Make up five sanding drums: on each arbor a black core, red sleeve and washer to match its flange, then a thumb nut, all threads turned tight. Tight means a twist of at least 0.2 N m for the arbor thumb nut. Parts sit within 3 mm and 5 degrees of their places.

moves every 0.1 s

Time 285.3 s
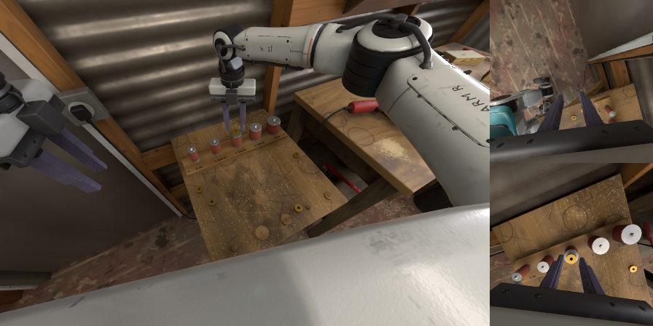C555 R491605363500600500600500495039e550529317 L422576293500600500476500597040e369523242 E488555

R517501478500479500500 L519515510500480500500
R523502471500485500500 L525520513500486500500
R525503468500484500500 L526523514500485500500
R525503469499483500500 L525523514501484500500
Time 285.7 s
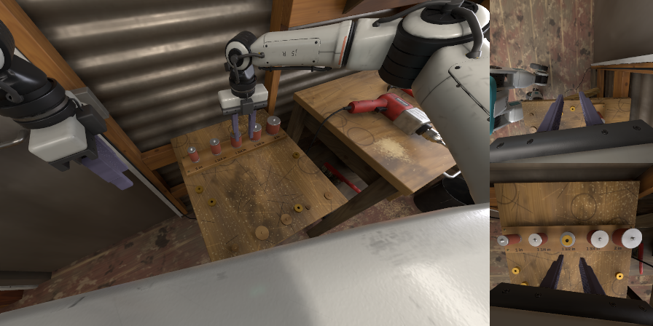C555 R500606351500600501594499533039e565525317 L432584298499600499442500582040e374523252 E488555

R524503470499483500500 L524521513501483499500
R522503472499483500500 L522520512501483499500
R521503473499483500500 L522520512500484500500
R520503474499482500500 L522519512500484500500
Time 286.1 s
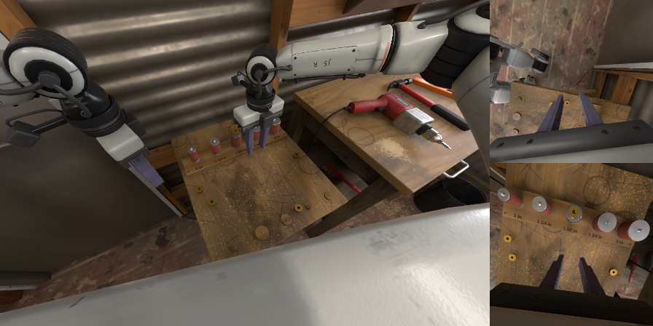C555 R509608339500600501582500557039e579524315 L442593304500600500424500565040e380525262 E488555

R520503475499482499500 L522520511501483500500
R520502475499483499500 L522520512501483500500
R520502475499483500500 L522521512501484499500
R520503475499483500500e523497490 L523524513501484499500
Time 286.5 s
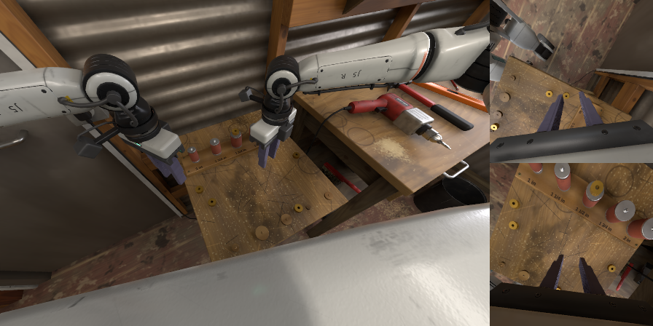C555 R518609327500600500564500577039e590524311 L452602309500600500410500543040e387529271 E488555

R520503474499482500500 L522527512500484500500
R520503474500482500500 L517526509500487500500
R521503474500483499500 L511522506501491500500e509509508
R521503472499483499500 L505516503501495500500e505505504
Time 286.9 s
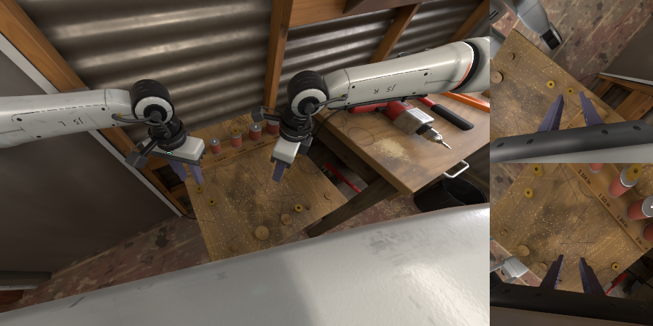C555 R527610316500600501542499591039e599524306 L459613313500600499403500525040e394534277 E488555

R522503471499483500500 L502511501501497500500e501502501
R524504469499482500500 L500506500e500502500
R525504469500483500500
R522506472500486499500 L500500500
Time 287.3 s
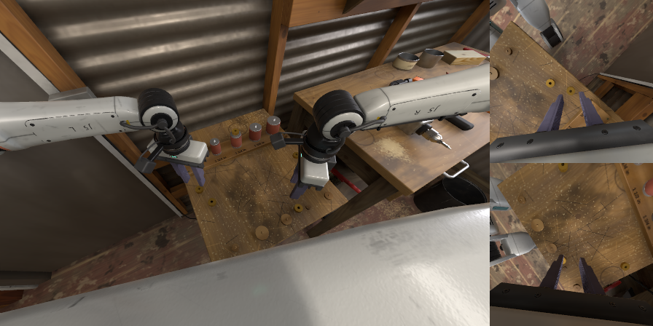C555 R537612303499600501516499599039e610526298 L460616313499600500402499522040e395535278 E488555

R517509478499490499500
R510510487499494499500
R504510494499497500500
R501506498
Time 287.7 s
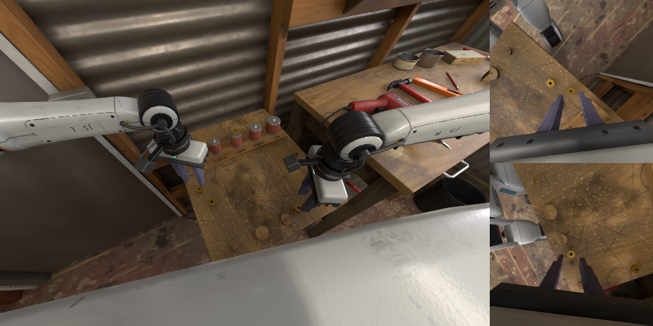C555 R542616297500600500505500600039e615528294 L460616313500600500402500522040e395535278 E488555

hold
hold
L500519500
L500537500
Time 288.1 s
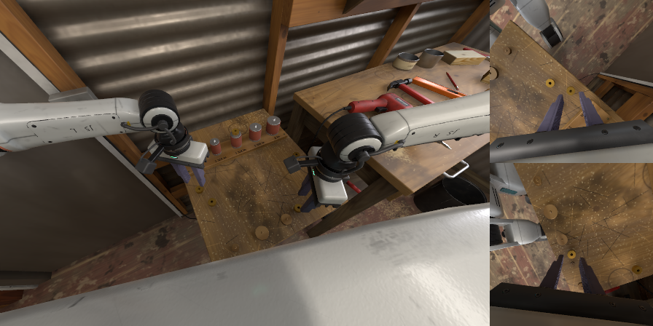C555 R542616297500600500505500600039e615529294 L460619313500600500402499522040e395536278 E488555

L500535499
L501522500
L501513500
L500508500
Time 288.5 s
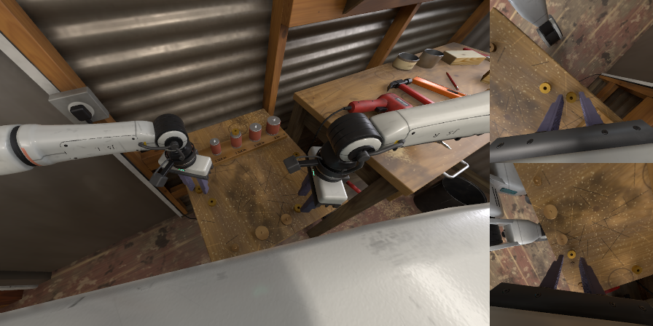C555 R542616297500600500505500600039e615529294 L460630313499600500403499522040e397542278 E488555

L500504500
hold
hold
L500500500500500500474
hold
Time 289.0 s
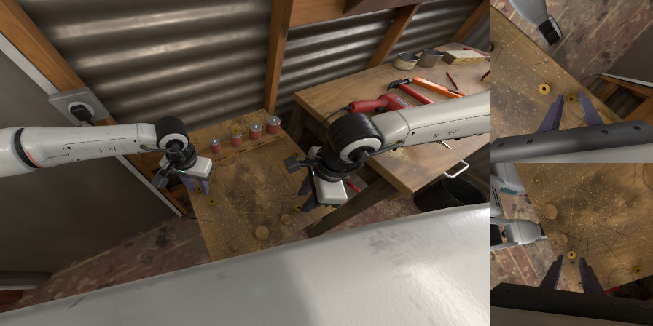C555 R542616297500600500505500600039e615529294 L460631313500600500402499522040e397543278 E488555

hold
hold
hold
hold
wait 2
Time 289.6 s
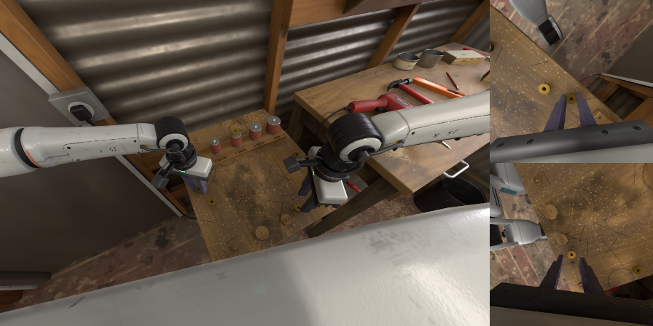C555 R542616297500600500505500600039e615529294 L460631313499600500402499522025e397543278 E488555

L499487501500496499500
L499476503500490499500
L499473506500486500500
L498477508499484501500
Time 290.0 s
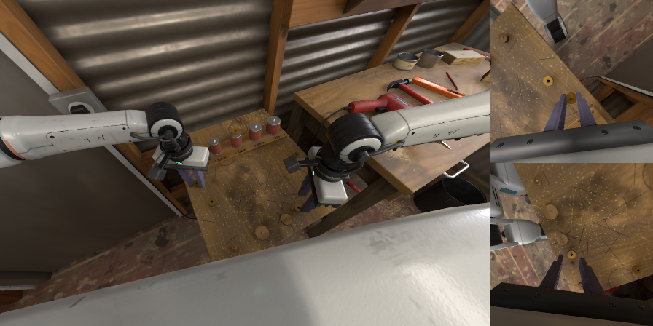C555 R542616297500600500505500600039e615529294 L460623314500600500400500510025e396540278 E488555

L497480511500483500500
L497483512500482500500
L496486514500482500500
L496488515500482500500
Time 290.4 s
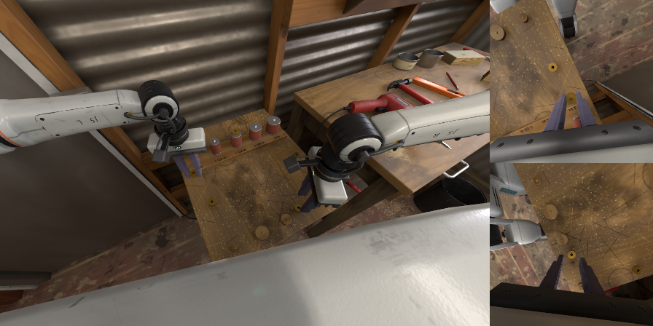C555 R542616297500600500505500600039e615529294 L458615320500600500402500480025e396536278 E488555

L496490516500483500500
L497490516500483500500
L496491517500482500500
L495492517501482501500
